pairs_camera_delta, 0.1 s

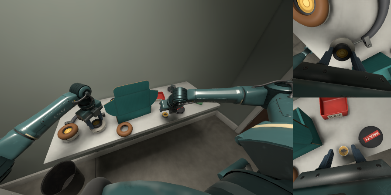R 119 73 623, -10 38 92, 98 -12 15, 56. L -275 136 555, 0 78 62, 40 -57 71, 55. Base. Head -23 38. Camera 498, 0 -79 -61

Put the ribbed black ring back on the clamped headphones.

R: position x=+0 y=+0 z=+0 rotation rx=+0.1 ry=+0.1 rz=+0.0 | L: position x=+0 y=+3 z=+0 rotation rx=+0.0 ry=+21.4 rz=+17.3 grip=-9
